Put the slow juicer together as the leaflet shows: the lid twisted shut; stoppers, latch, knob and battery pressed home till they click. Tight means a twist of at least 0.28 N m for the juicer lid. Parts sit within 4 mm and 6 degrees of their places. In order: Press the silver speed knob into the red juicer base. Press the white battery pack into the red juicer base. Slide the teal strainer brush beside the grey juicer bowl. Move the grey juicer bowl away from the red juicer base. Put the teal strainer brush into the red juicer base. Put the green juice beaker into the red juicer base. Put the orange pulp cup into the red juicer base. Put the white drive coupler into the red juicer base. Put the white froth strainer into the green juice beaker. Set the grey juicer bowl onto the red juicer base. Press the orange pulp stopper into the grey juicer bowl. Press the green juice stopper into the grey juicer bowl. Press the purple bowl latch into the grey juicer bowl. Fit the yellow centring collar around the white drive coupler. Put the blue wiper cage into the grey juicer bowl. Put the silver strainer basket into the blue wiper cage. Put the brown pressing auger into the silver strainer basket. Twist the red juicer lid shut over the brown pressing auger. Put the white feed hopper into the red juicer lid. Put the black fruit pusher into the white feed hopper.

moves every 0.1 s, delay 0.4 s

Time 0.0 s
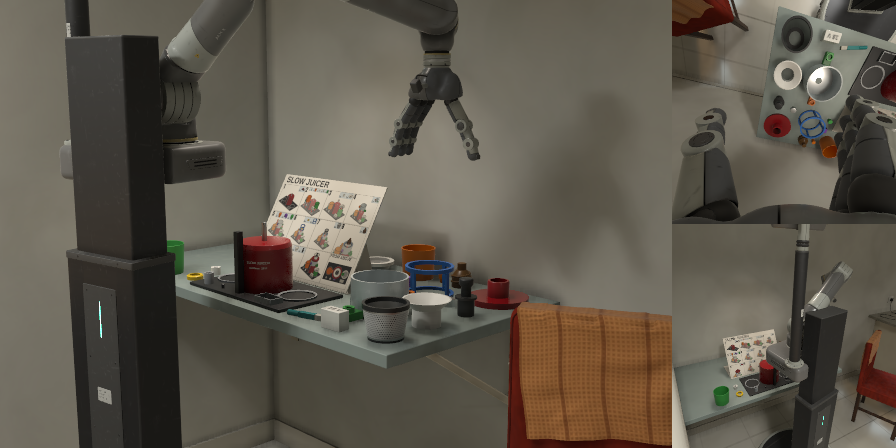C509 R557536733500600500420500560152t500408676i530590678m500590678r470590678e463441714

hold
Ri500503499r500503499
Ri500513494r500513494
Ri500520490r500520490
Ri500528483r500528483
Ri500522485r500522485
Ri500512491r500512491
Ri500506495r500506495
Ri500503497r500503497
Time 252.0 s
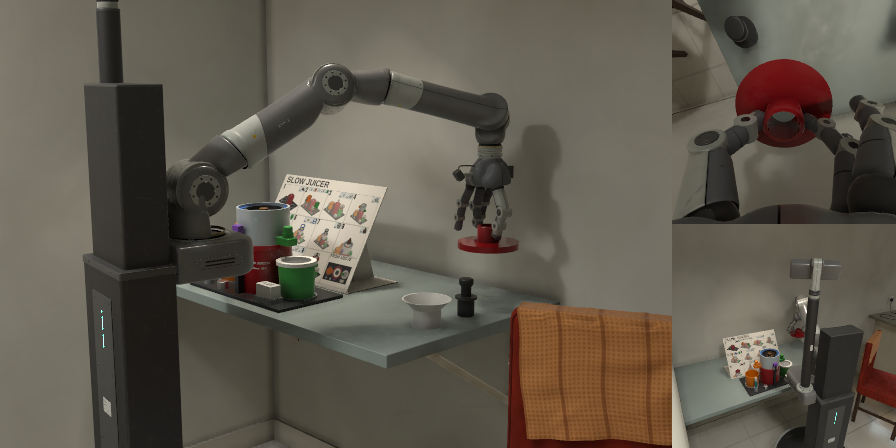C509 R592588785501600500460500592045t500464675i530594676m500533677r470595676e496502765

R447485503
R448485503
R448484503e459477487
R448484503
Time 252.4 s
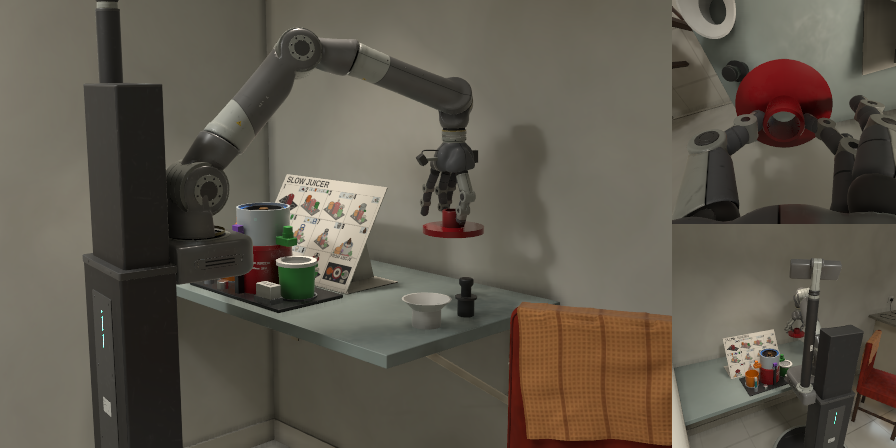C509 R570579786501600501461500592045t500464675i530594676m500533677r470595676e477482763

R447485504
R448486505
R448487507
R447489509
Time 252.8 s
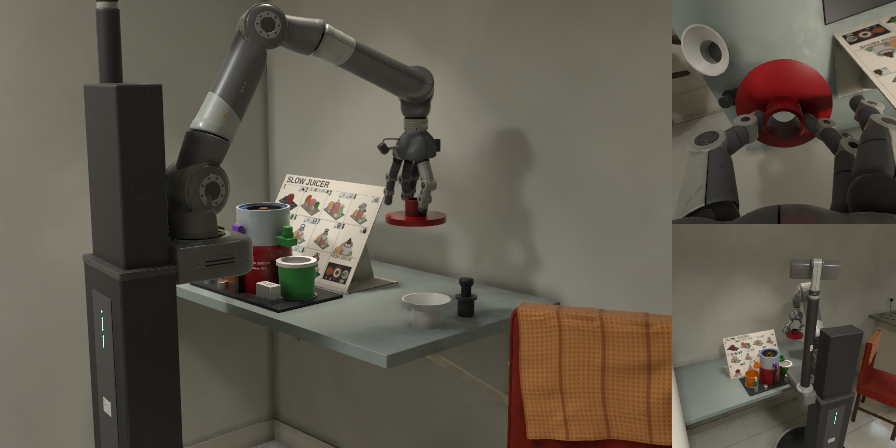C509 R547573786501600501461500592045t500464675i530594676m500533677r470595676e458469757

R447490511499501501500
R448491513
R449492516
R449494518
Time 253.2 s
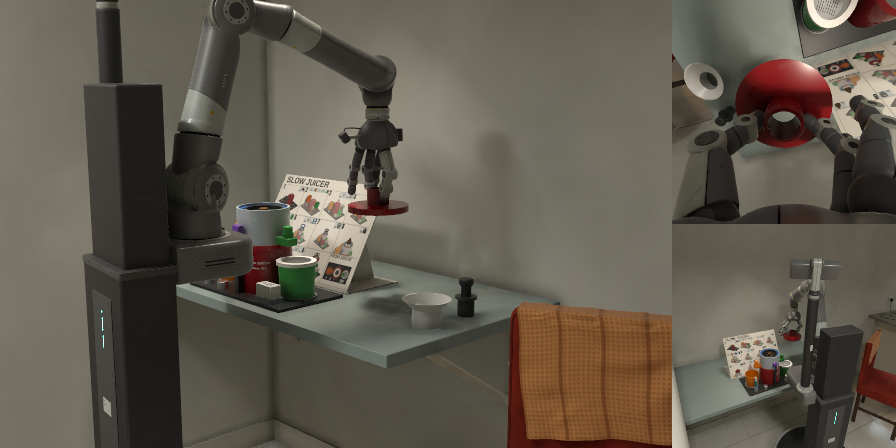C509 R524566788501600501461500592045t500464675i530594676m500533677r470595676e442462745

R449495519
R450496520
R451497522
R451498523
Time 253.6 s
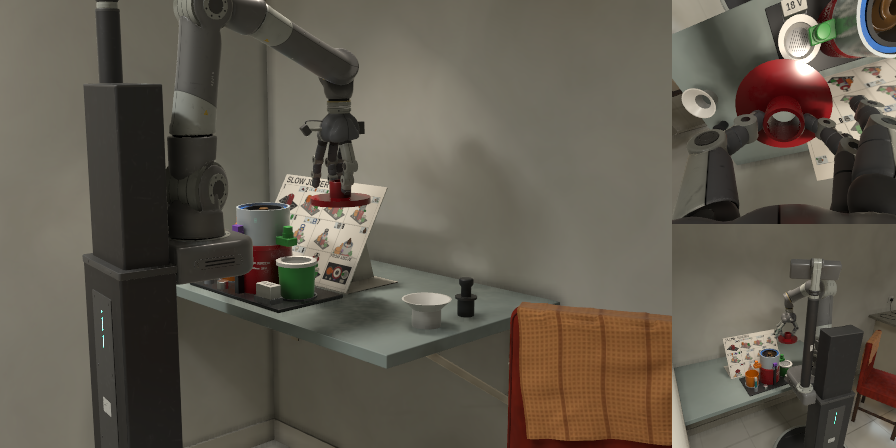C509 R501562794501600500461500592045t500464675i530594676m500533677r470595676e431459732

R451498523
R453499522
R457501520
R470509514
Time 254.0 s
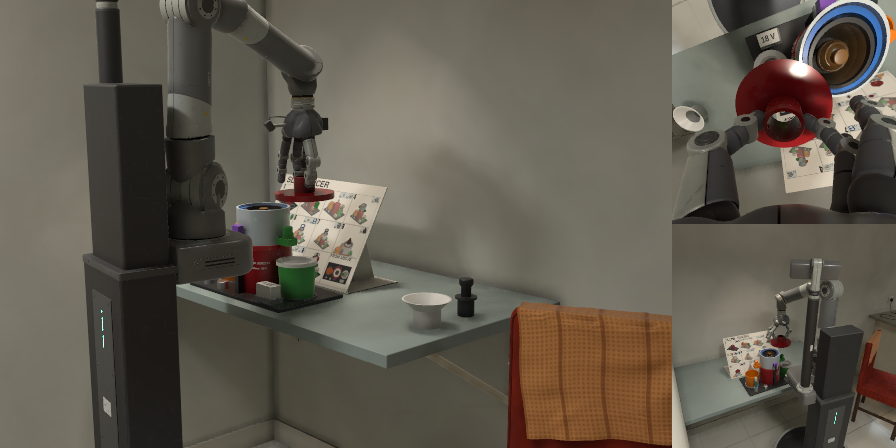C509 R479561802501600500461501592045t500464675i530594676m500533677r470595676e426459725

R485515507501501501500
R495511502
hold
hold
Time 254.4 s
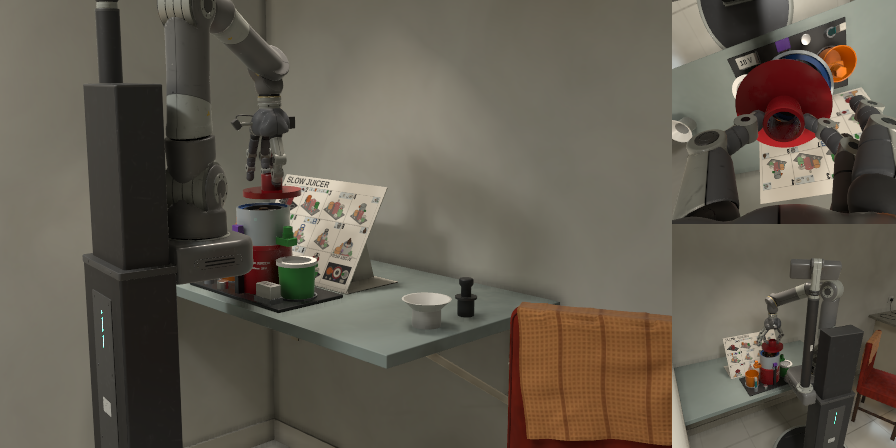C509 R458561812501600499461501592045t500464675i530594676m500533677r470595676e425459724

hold
R502504500
R502509500
R501510501
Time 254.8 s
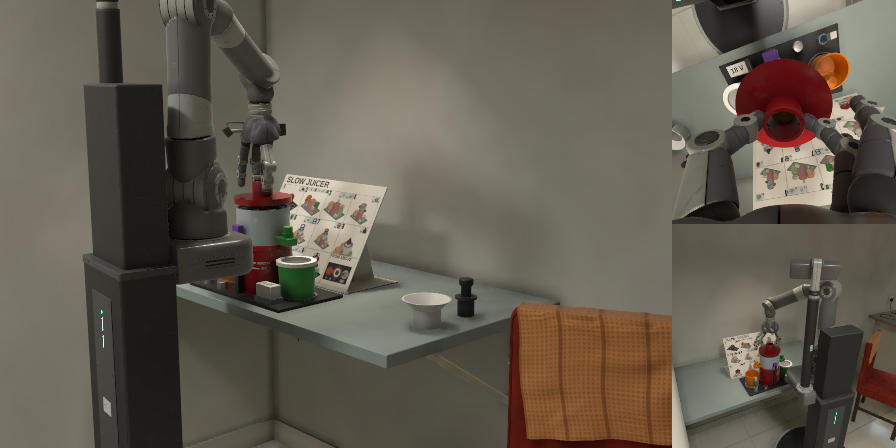C509 R453565814501600500462500593045t500464675i530594676m500533677r470595676e425459726

R500509501
R500507500
R500506500
R500504499
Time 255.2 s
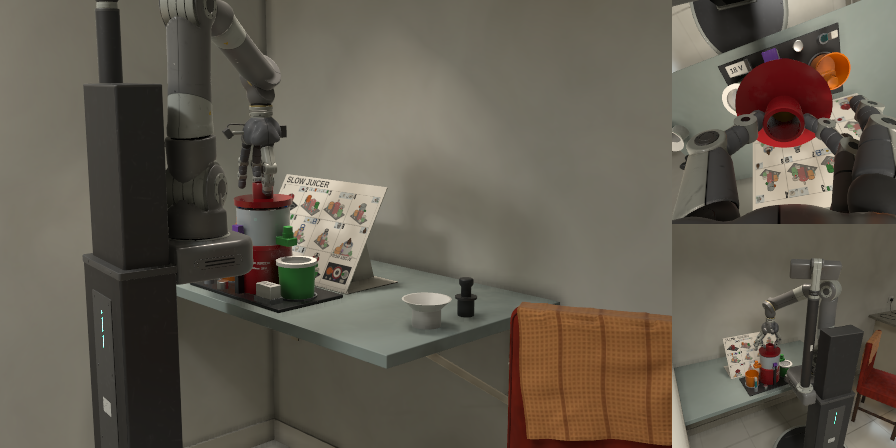C509 R454567814500600500462500593045t500464675i530594676m500533677r470595676e425459727

hold
R500502500
hold
R500502500500501500500
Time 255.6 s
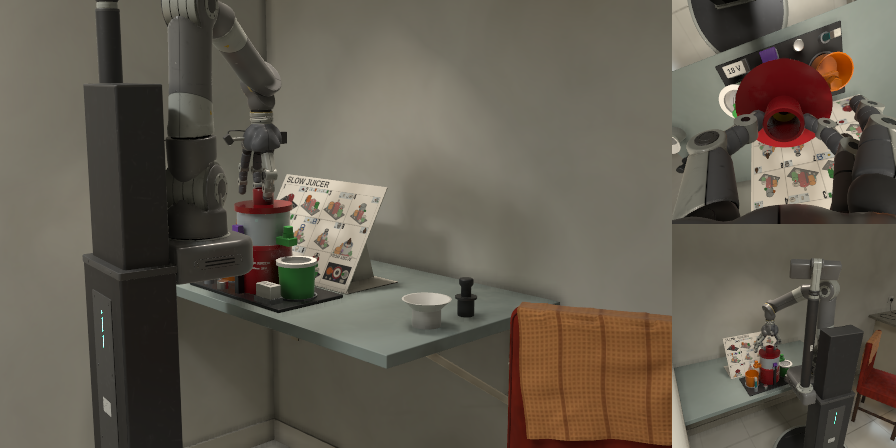C509 R454570814500600500462500593045t500465675i530594676m500533677r470595676e426459729

R500502500500506500500
R500502500500513501500
R500502500500521501500
R500502500500528500500
R500502500500531500500
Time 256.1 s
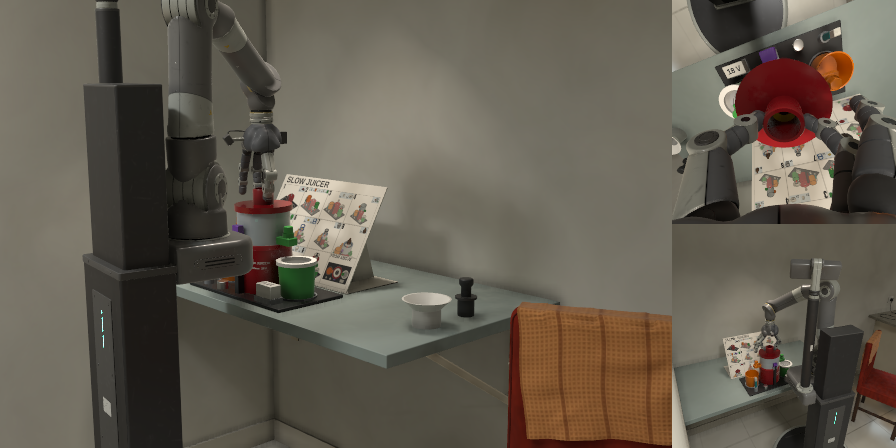C509 R454570814500600500464500593045t500465675i530594676m500533677r470595676e426459729

R500502500500531500500
R500501500500532500500
R500501500500532500500
R500501500500532500500
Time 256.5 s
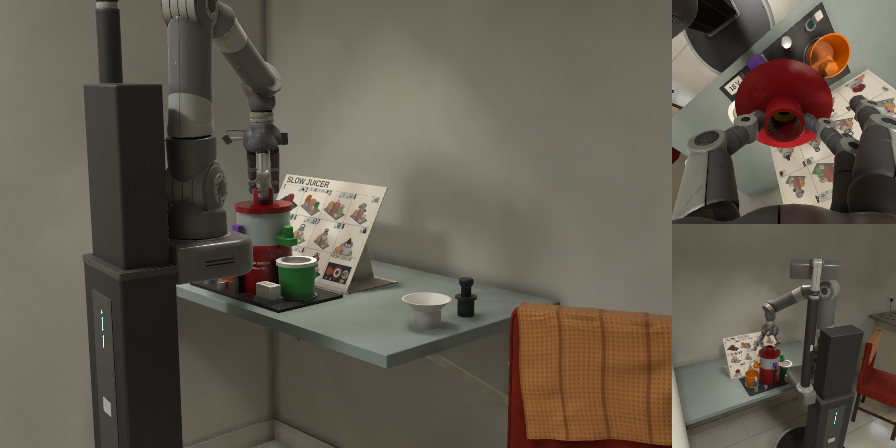C509 R454570814500600500498500600045t500465675i530594676m500533677r470595676e426459729

R500501500500532500500
R500501500500530500500
R500501500500527500500
R500501500500524500500
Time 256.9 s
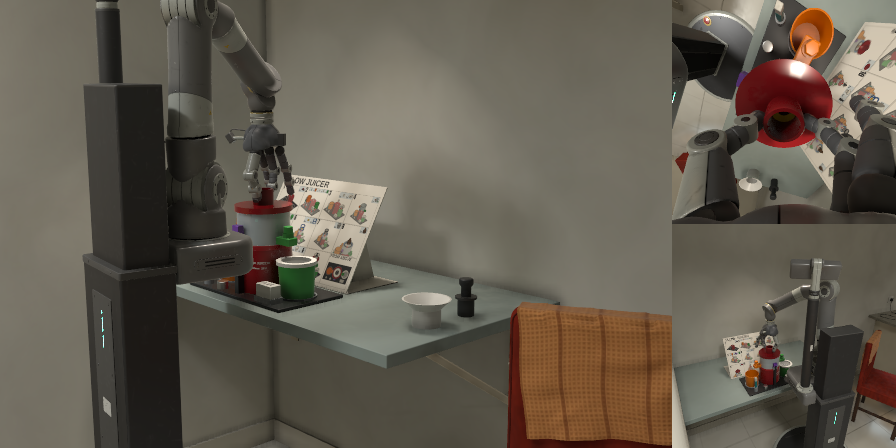C509 R454570814500600500545500589045t500465675i530594676m500533677r470595676e425459729

R500500500500521500500
R500500500500518500500
R500500500500515500500
R500500500500511500500
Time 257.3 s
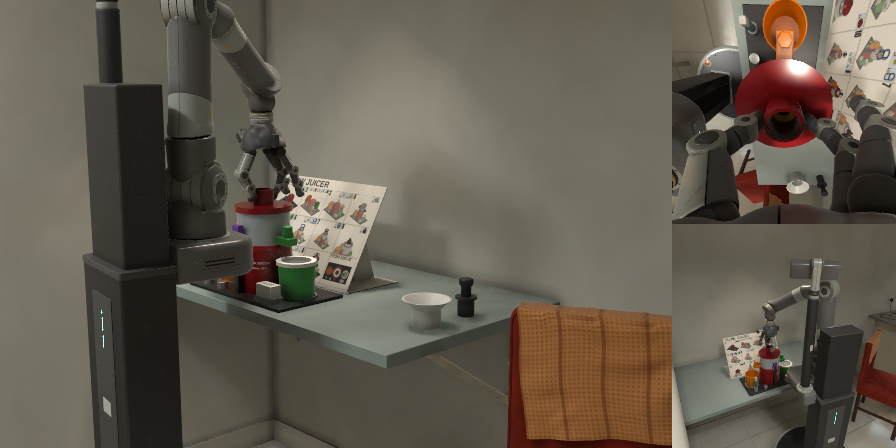C509 R454571814500600500579500561045t500465675i530594676m500533677r470595676e425459729

R500500500500509500500
R500500500500507500500
R500500500500505500500
hold
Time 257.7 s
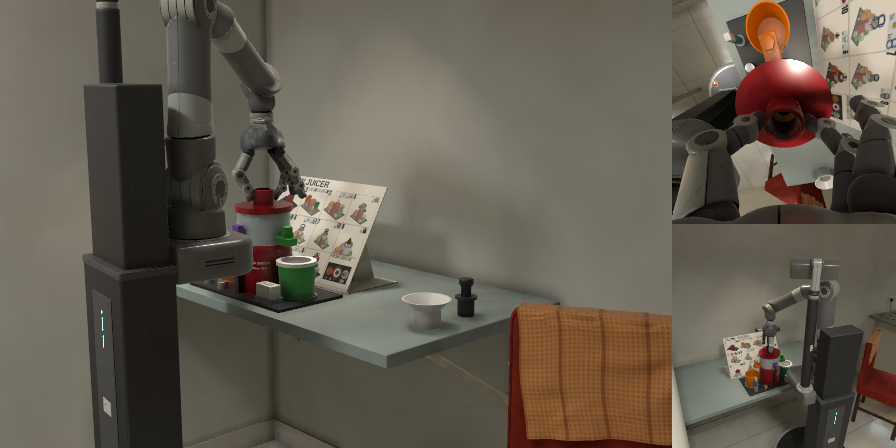C509 R454571813500600500592500540045t500465675i530594676m500533677r470595676e425459729

R500500501500502500500
hold
hold
hold
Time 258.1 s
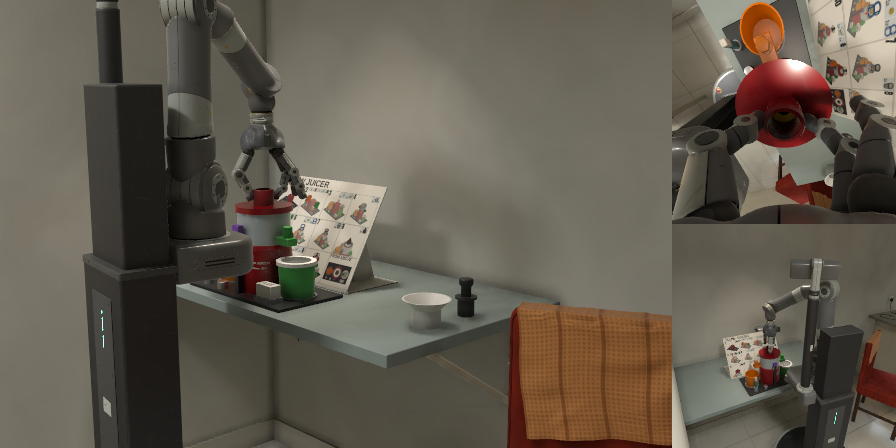C509 R454571813500600500595500532045t500465675i530594676m500533677r470595676e425459729

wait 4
R500500501500498501500
R499500502500496501500
R499499502500497500500
hold
hold
hold
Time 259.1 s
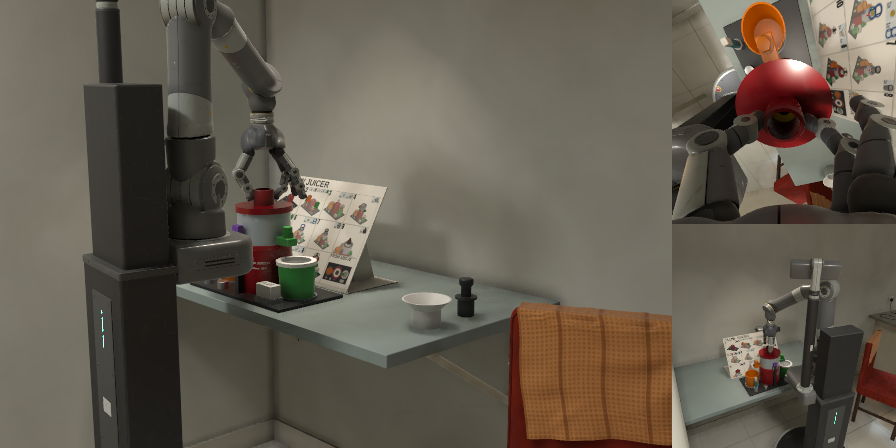C509 R454571813499600500594501535045t500465675i530594676m500533677r470595676e425459729

hold
R500500500t500515496m500477493
Rt500499500m500499500
Rt500498500m500501500
Rt500497500m500502500
Rt500497500m500503500
Rt500495500i500509496m500505500r500508496
Rt500495500i500519490m500505500r500517491
Ri500518490r500519489
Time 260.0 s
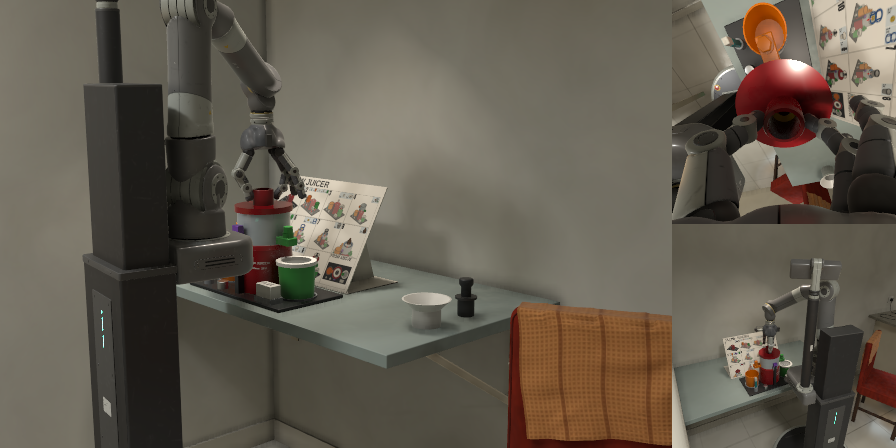C509 R454571814500600500593500537050t500462675i530594676m500535678r470595676e425459729

Ri500516489r500516489
Rt500499501i500513491r500513490
Ri500510493r500510492
Ri500506495
Rr500503497
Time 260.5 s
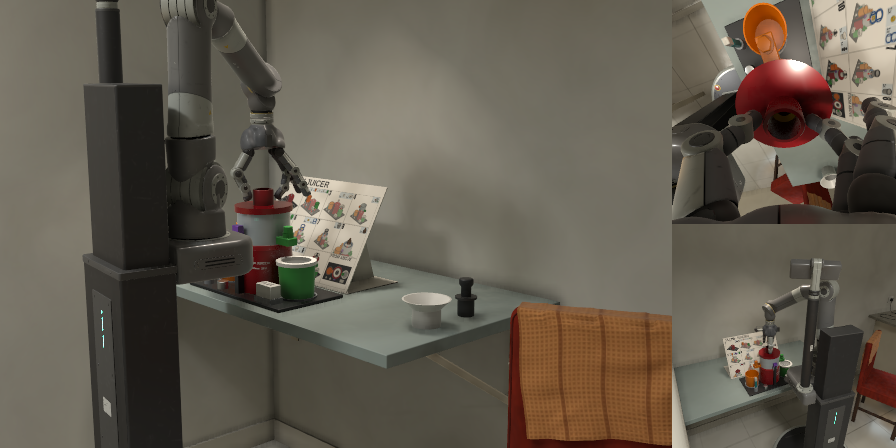C509 R454571814500600500593500537060t500457675i530610668m500540677r470609669e425459729

Ri500502498r500502498
hold
R500494500
R500482500
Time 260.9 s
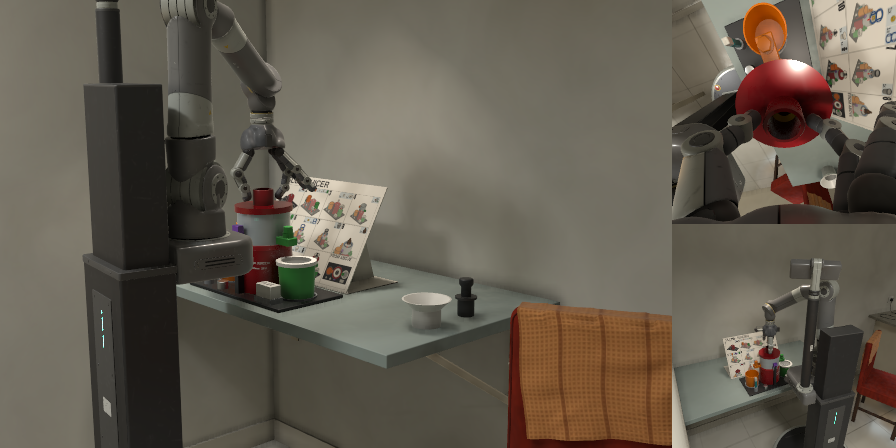C509 R454571814500600500593500537061t500456676i530623659m500541677r470623659e425459729

R504473496500501500500
R512470490500502500500
R522482482499503500500t500492500m500509501
R531503475499504500500t500483500m500517501
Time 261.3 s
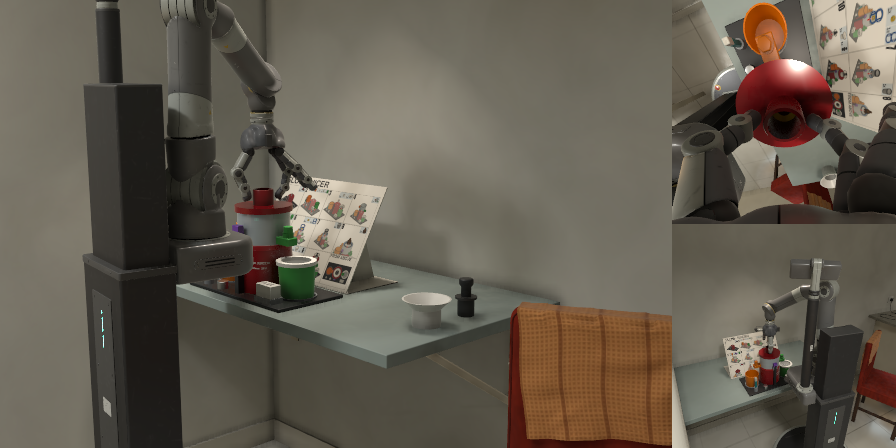C509 R454570814500600500593500537061t500456676i530625657m500541677r470624657e425459729

R536518471500505500500t500476499m500524500e503500495
R537521469500505500500t500474500m500525500e505500497
R536520469500505500500
R537520469499506500500
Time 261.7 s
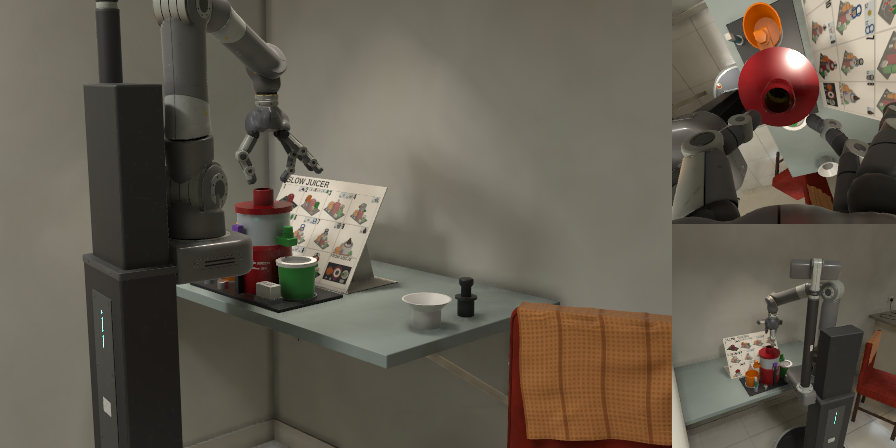C509 R459559809500600500594500534064t500455676i530625657m500543678r470624657e423459723

R537520469499506499500
R538520469500505499500
R537520469500505499500
R537521470500505499500
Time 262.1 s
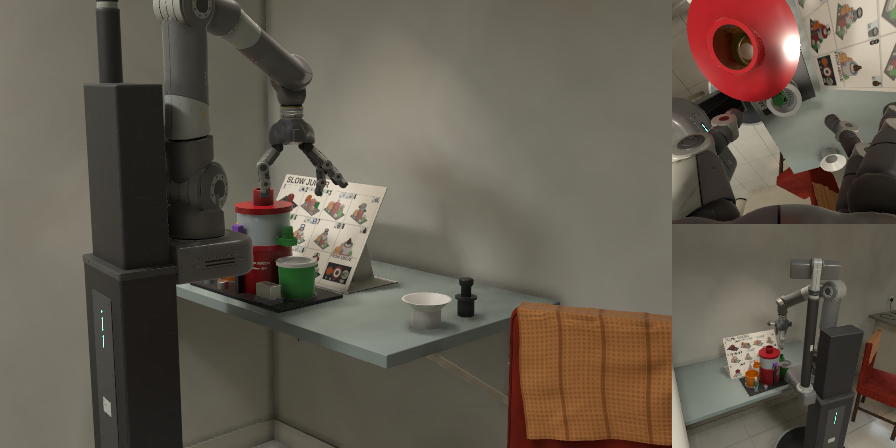C509 R475567796499600500596501527118t500429676i530625657m500571679r470624657e424459722

R537520470500505499500
R537520469499506499500
R537520469499506499500
R537520470500505499500
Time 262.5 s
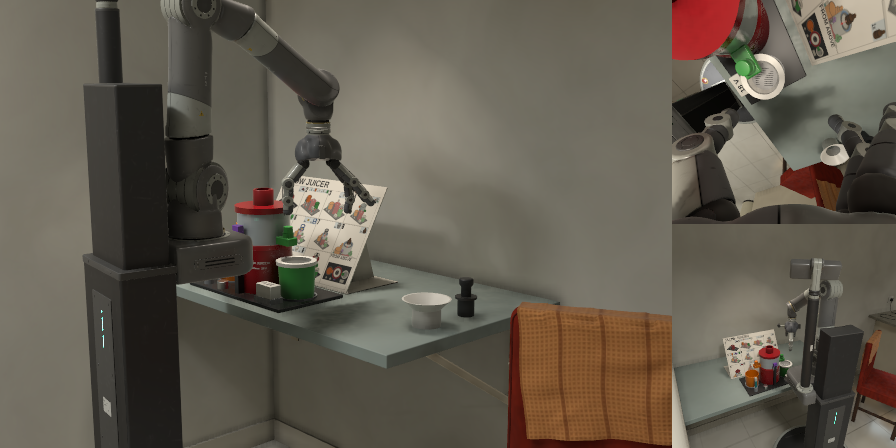C509 R492576783499600500598501518125t500425676i530625657m500573679r470624657e428459726

R537520470500505499500
R537520469500505499500
R537520470500505499500
R537520469500506499500
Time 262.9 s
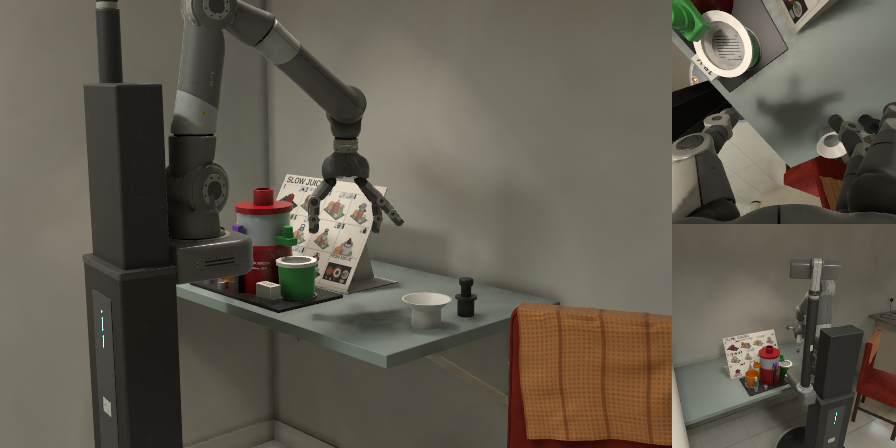C509 R509585769499600500600501510125t500425676i530625657m500573679r470624657e436460735

R537520469500506499500
R537520470500505499500
R536519470499505499500
R535519471499505499500
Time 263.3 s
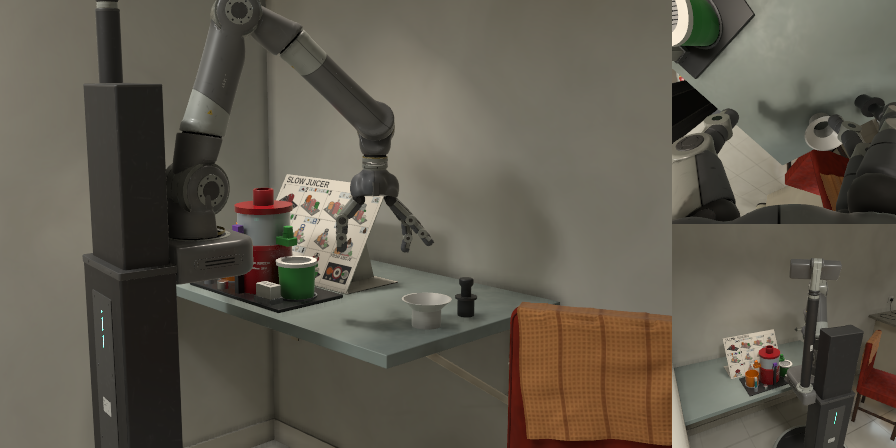C509 R525594756499600500600501502125t500425676i530625657m500573679r470624657e450464744

R530516476500504498500
R523512482500503498500
R513507489500502499500
R505503496
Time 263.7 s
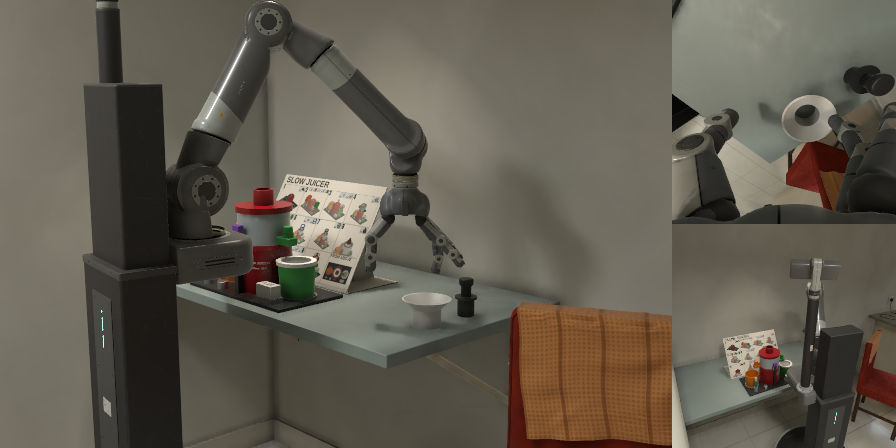C509 R542603742498600500600502494125t500425676i530625657m500573679r470624657e467471748

hold
hold
hold
hold
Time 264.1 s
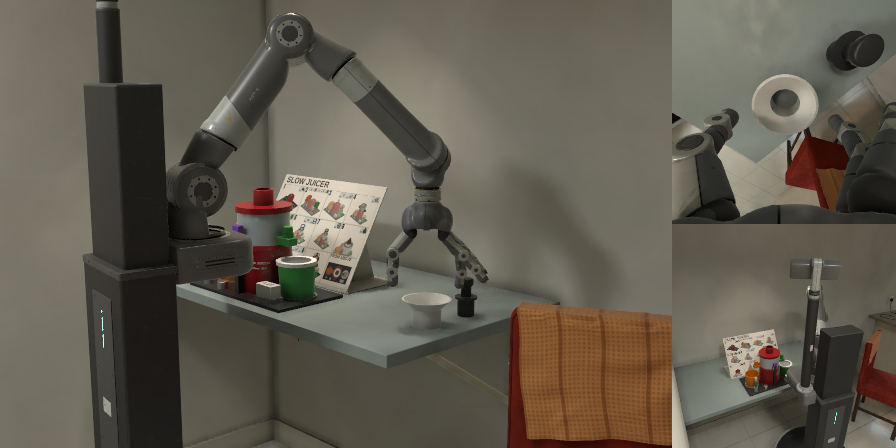C509 R552609734499600500599501489125t500425676i530625657m500573679r470624657e478477748

R500508501
R500517501
R501523500
R500524500
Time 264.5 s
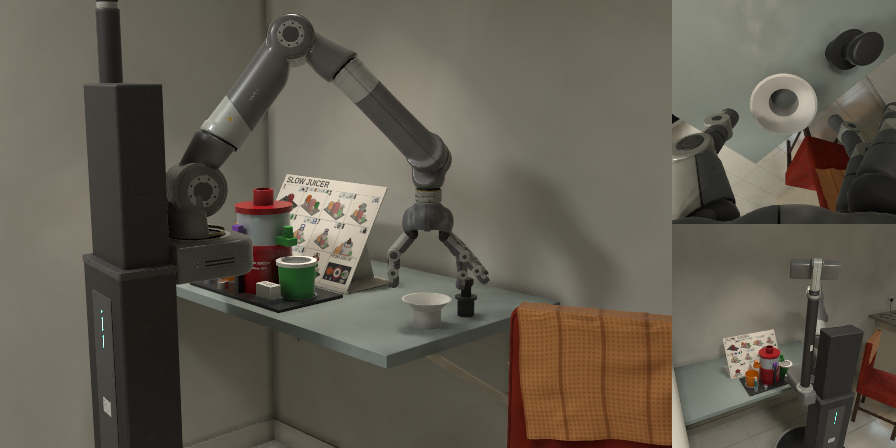C509 R553609734500600500599500489125t500425676i530625657m500573679r470624657e478477748

R500521501
R500517500
R500513499
R499510500e504505503
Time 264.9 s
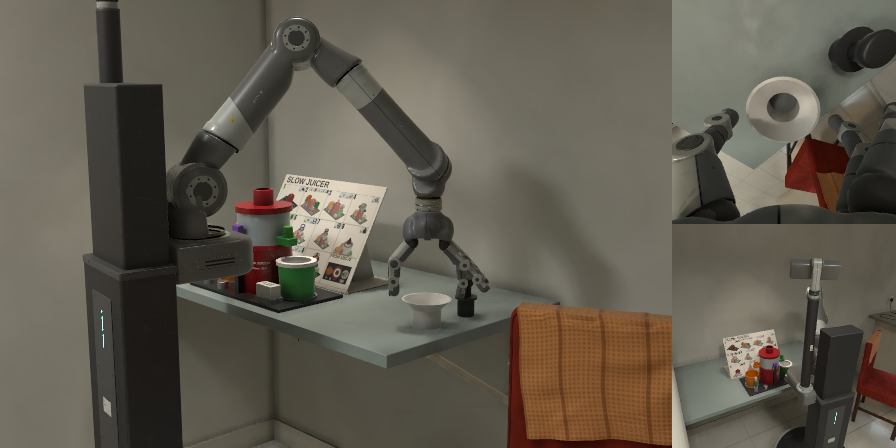C509 R553616734499600500599500489125t500425676i530625657m500573679r470625657e482480749

Re502502503
hold
R500500500
Rt500504499m500497499
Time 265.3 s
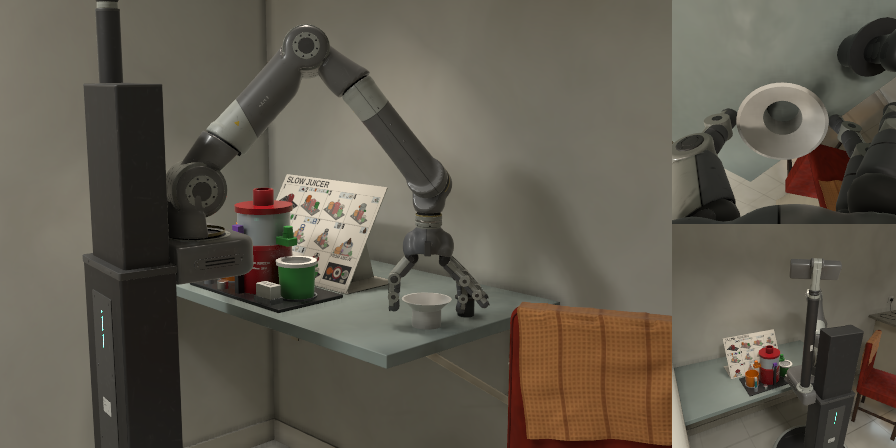C509 R553624734499600500599500489125t500425676i530625657m500573679r470625657e486484749

R500500500t500512499m500489499
Rm500489500
Rt500508500m500488500
Rt500505500m500487500
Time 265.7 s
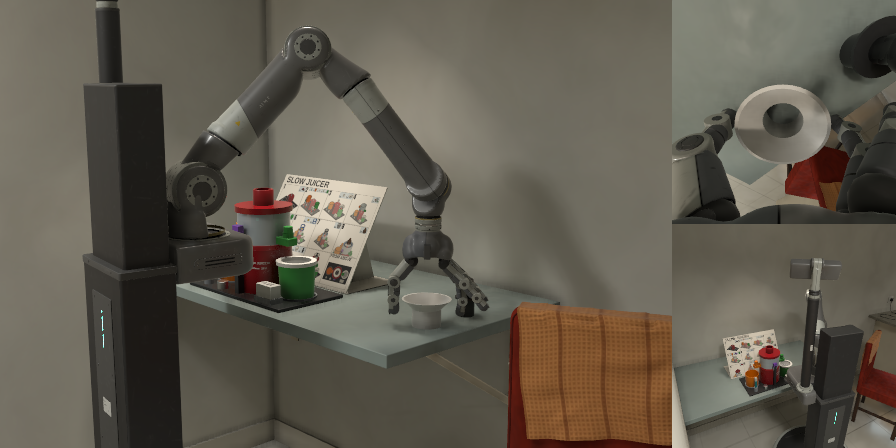C509 R553625734500600500599500489125t500425676i530625657m500573679r470625657e487484750

Rt500505500m500488500
Rt500506500m500495500
Rt500497500
Rt500499501i500498502m500494500r500498502
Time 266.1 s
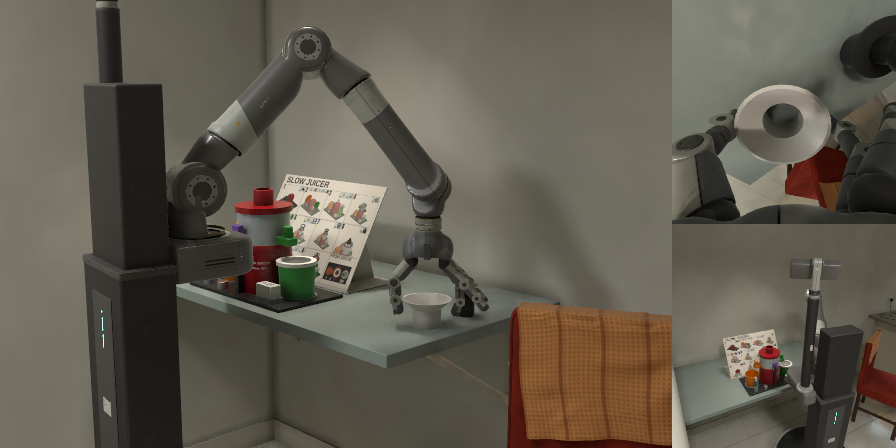C509 R553625734500600500599500489103t500435676i530625657m500562678r470625657e487484750

Rt500503501i500493506m500488500r500493506
Rt500507501i500493506m500487500
Rt500508501i500492506m500490500r500492506
Rt500512500i500492506m500487499r500492506
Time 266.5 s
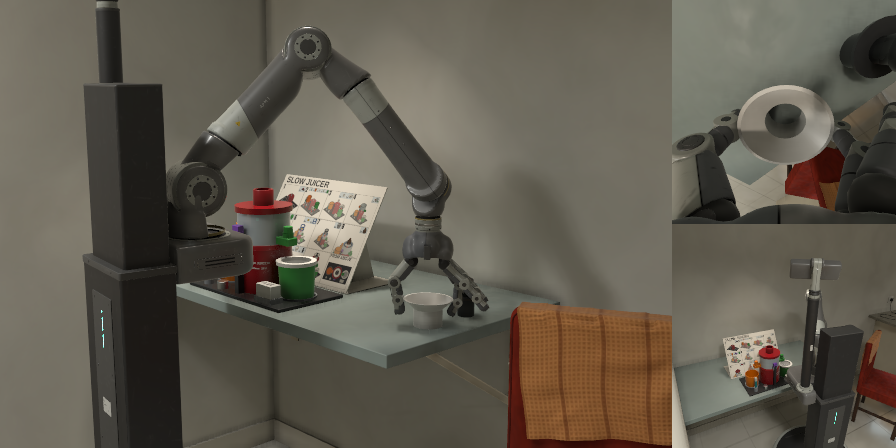C509 R553625734500600500599500489094t500437676i530625657m500555678r470625657e487484750

Rt500511500i500492506r500492506
Ri500492505r500492505
R500498500i500492505r500492505
R499489501i500492505r500492505
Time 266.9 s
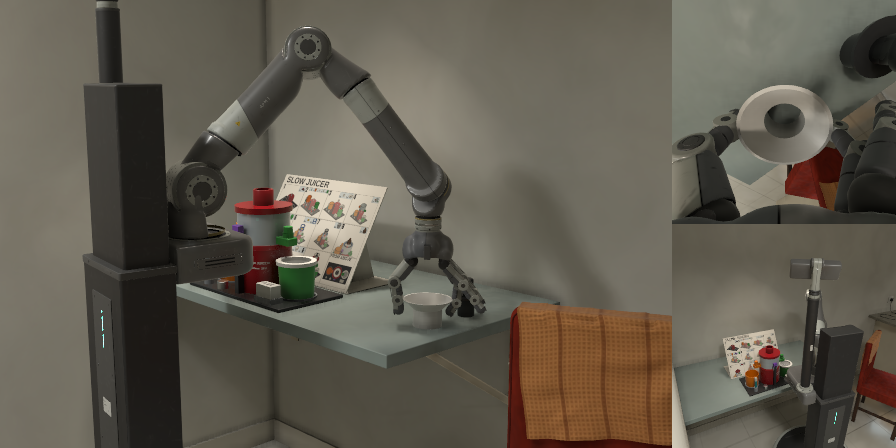C509 R553625734500600500599500489092t500435676i530618663m500551678r470618663e487484750

R497477503i500492505r500492505
R489467509i500492504r500492504
R481462515
R474464522
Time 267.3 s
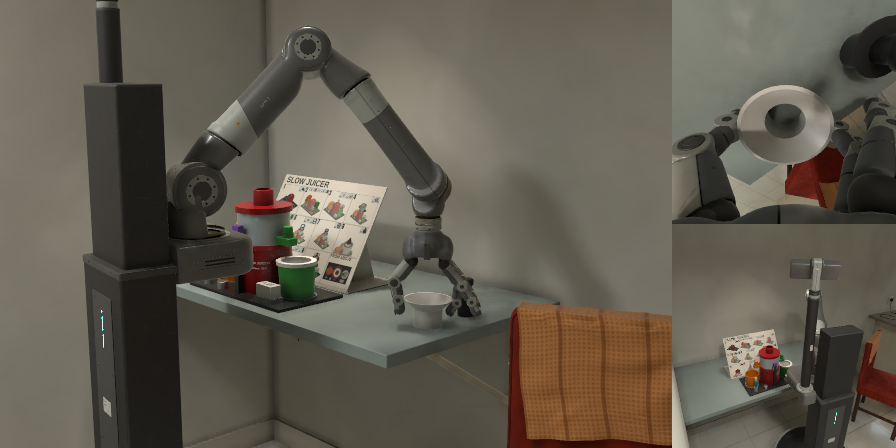C509 R553625734500600500599500489090t500438676i530608670m500551677r470608670e487484750

R469468526500501500500i500496501r500496502
R467470527
R467470527
R468470527
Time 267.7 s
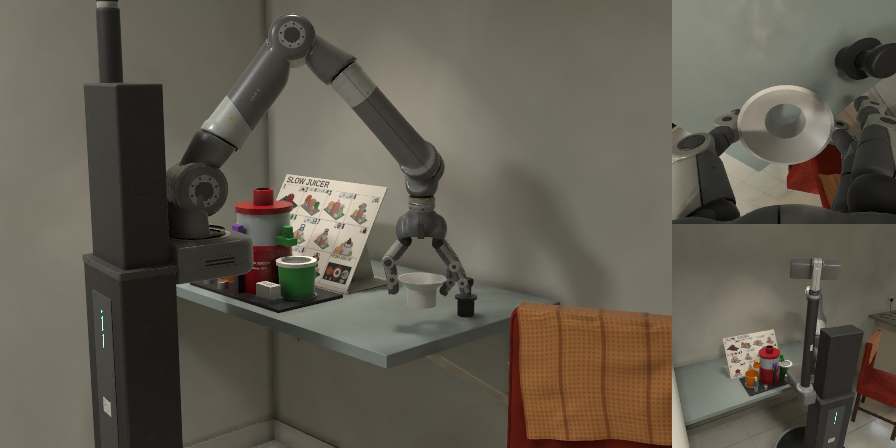C509 R548612738500600500599500489090t500438676i530598675m500551677r470598675e476476750

R468470528
R467470528
R466471528
R466472528
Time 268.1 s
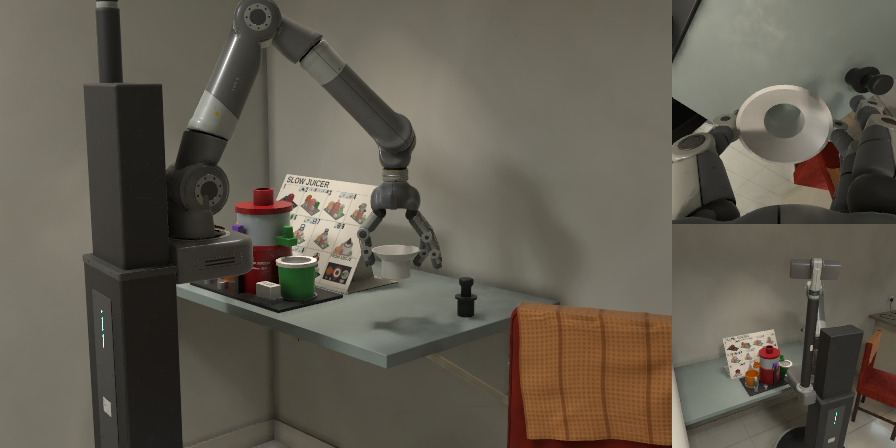C509 R534598749501600500599499488085t500440675i530594676m500549677r470595677e457466747

R466472529
R466473529
R465474529
R465475530
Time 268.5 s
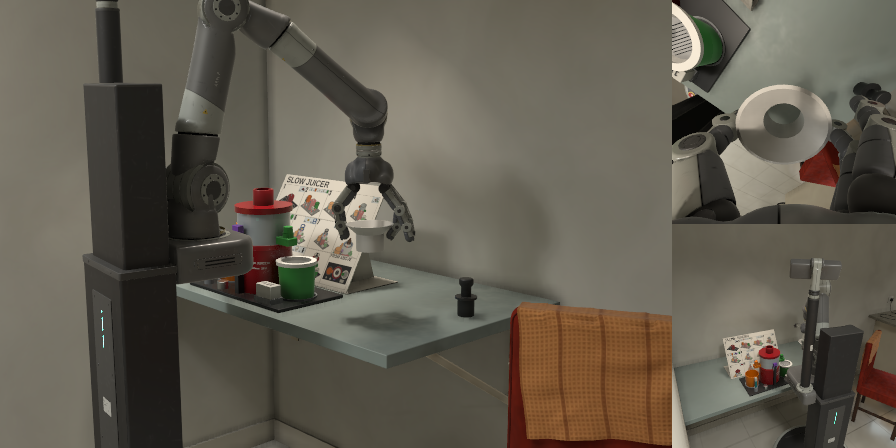C509 R519585761501600500599499488085t500440676i530594676m500548677r470594677e440460738

R465476530
R465477531500501501500
R464478531
R463479531
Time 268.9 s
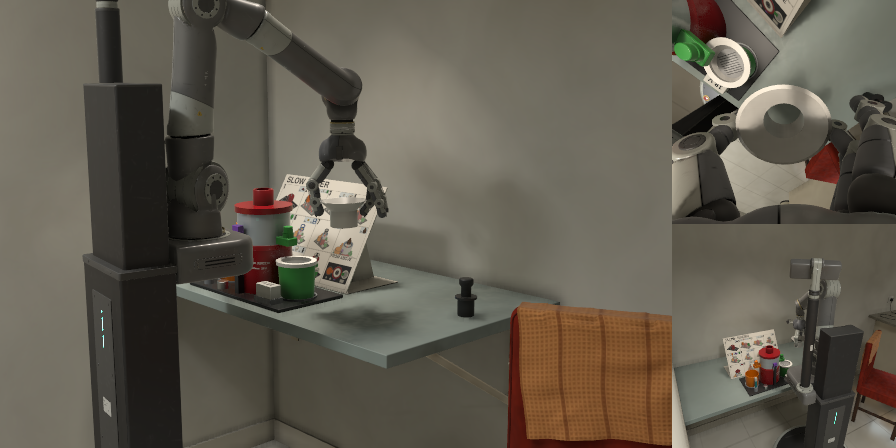C509 R504573774501600500599499488085t500440676i530594676m500548677r470594677e429459726

R463480531
R463480531
R463481531
R463481531
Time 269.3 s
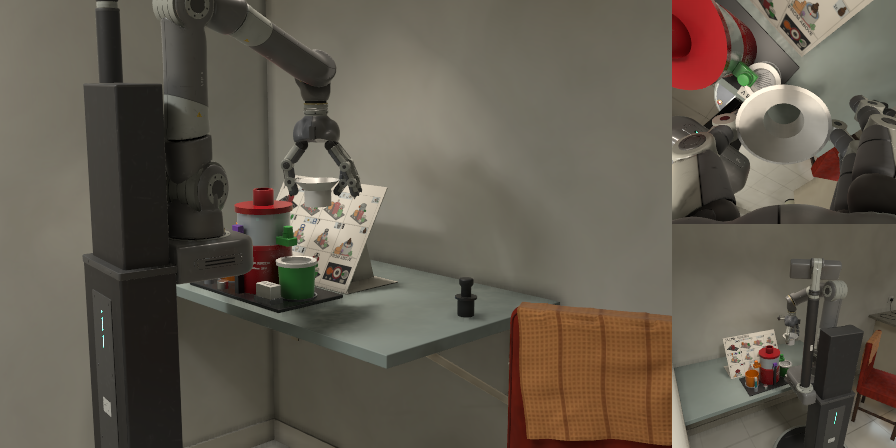C509 R488563787501600500599499487085t500440676i530594676m500548677r470594677e423459720

R464483531
R465492530
R469502526
R481512516
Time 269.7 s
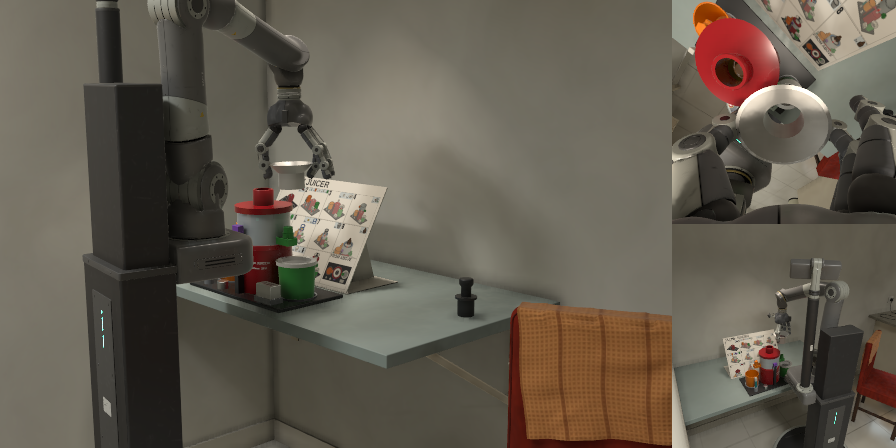C509 R471554800501600500599499487085t500440676i530594676m500548677r470594677e422459718

R493518506501500501500
R499513501
hold
hold
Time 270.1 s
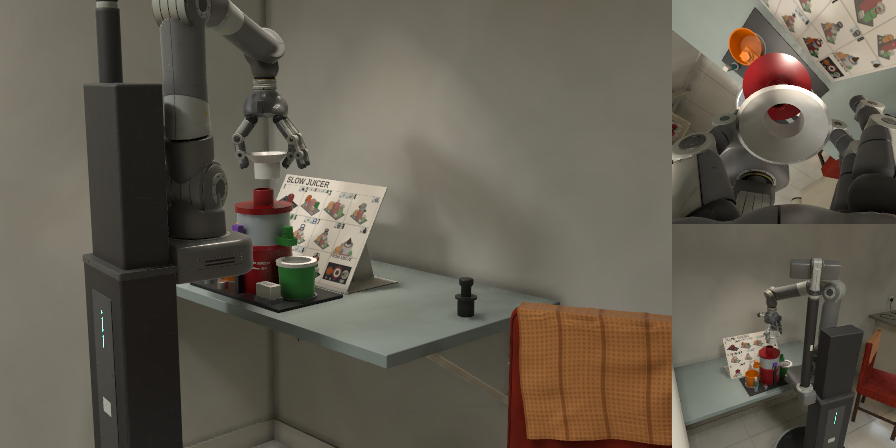C509 R456550813501600499599499487085t500440676i530594676m500548677r470594677e423459722

hold
R501504499
R502508499500500501500
R501509499
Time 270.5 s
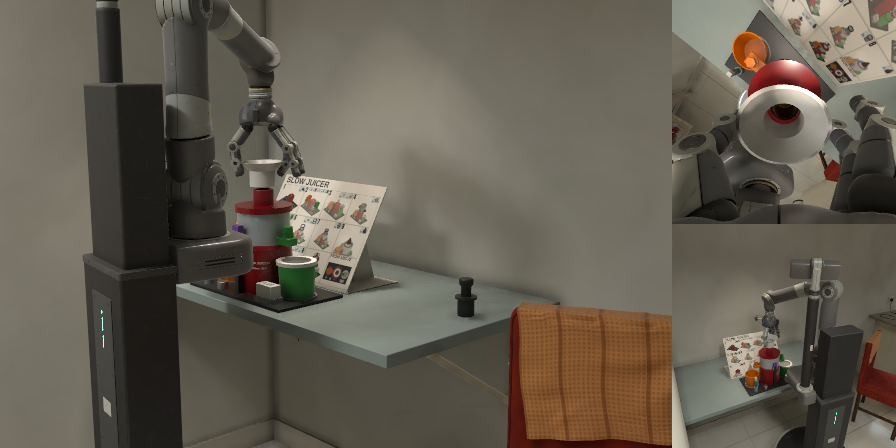C509 R454555814500600500599500487085t500440676i530594676m500548677r470594677e423459725

R501510500
R500514500
R500517500
R500515500
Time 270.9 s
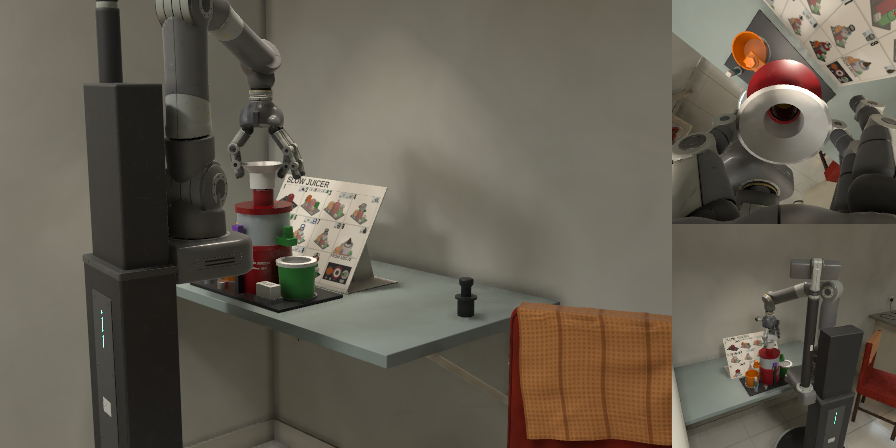C509 R454557814499600500599501487085t500440676i530594676m500548677r470594677e424459725

R500512499
R500509500
R500506500
R500503500
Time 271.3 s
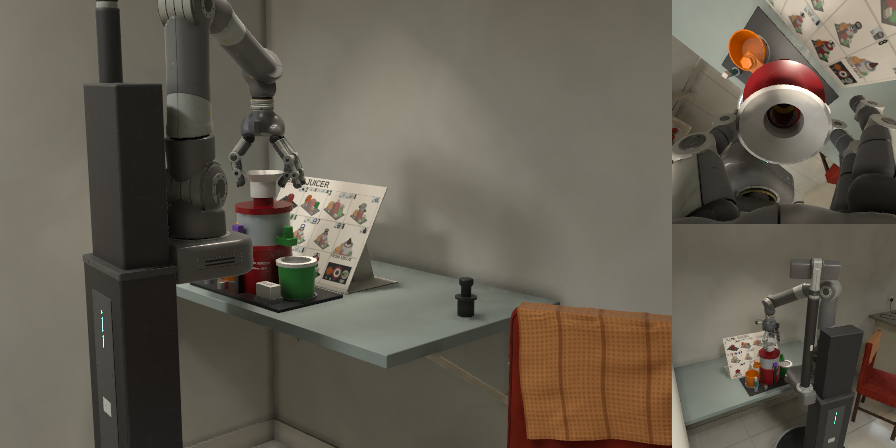C509 R454563814499600500599501487085t500440676i530594676m500548677r470594677e424459727

hold
hold
Rt500503500m500495500
Rt500499500m500499500
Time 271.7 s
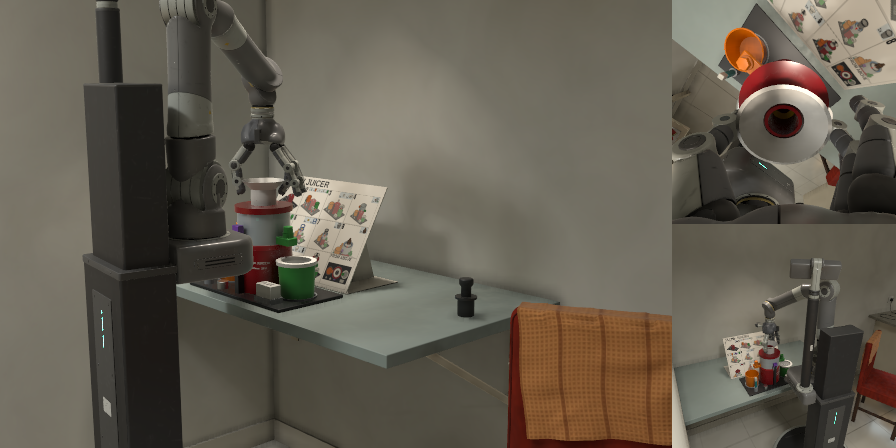C509 R454567814499600500599501487085t500440676i530594676m500548677r470594677e425459729

Rt500498500m500501500
Rt500498500m500502500
Rt500497501m500503500
Rt500489501i500509496m500512500r500509496
Rt500481501i500519490m500524500r500517491
Rt500485500i500518490m500518500r500517490
Rt500493499i500516489m500509500r500515490
Rt500500499i500513491r500513490
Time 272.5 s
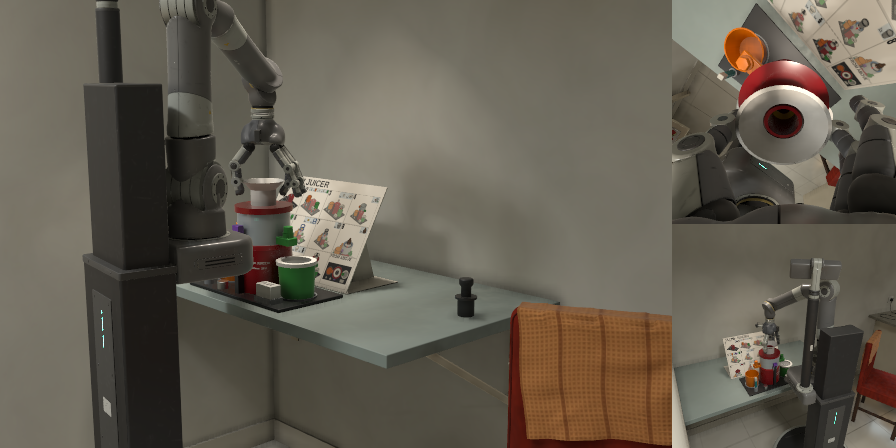C509 R454568814499600500599501487093t500436676i530594676m500552677r470595677e425459729

Rt500503499i500510493r500512491
Rt500505500i500506495
Rt500505500
Ri500502498r500502498
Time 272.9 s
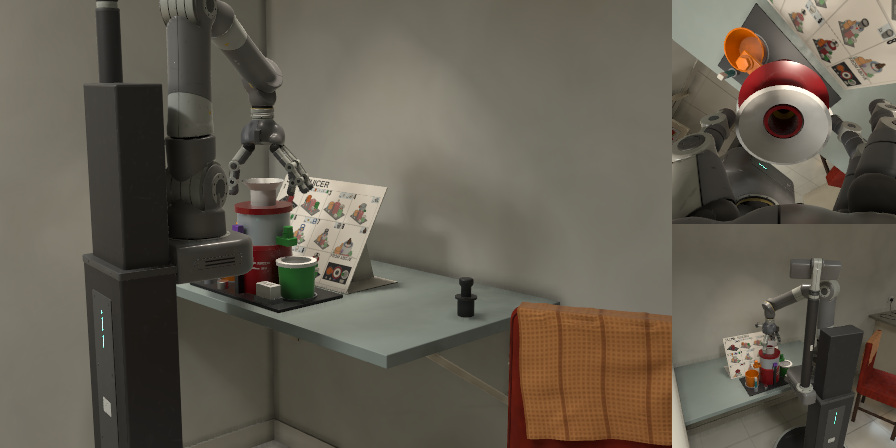C509 R454568814499600500599501487126t500421676i530615664m500571678r470614665e425459729

hold
hold
R500493500
R500484499
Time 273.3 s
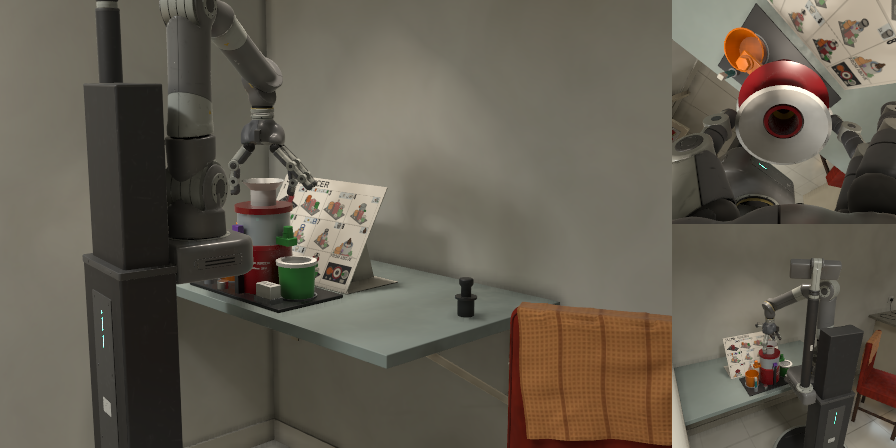C509 R454568814499600500599501487122t500426676i530624658m500571678r470624658e425459729

R502475498
R506471497t500503500m500495501
R517475492t500511500m500487501
R527483487m500487500
R533492483t500509500m500489500e504501495
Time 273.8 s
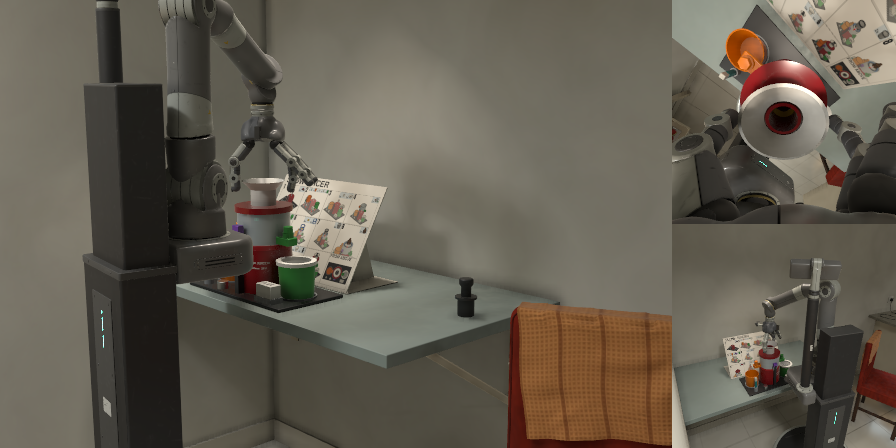C509 R454564814499600500599501487121t500427676i530625657m500571678r470625657e424459727

R535498483t500506500m500489500
R535501482t500505500m500488500
R535502482t500507500m500488500
R535502482t500509500m500488500
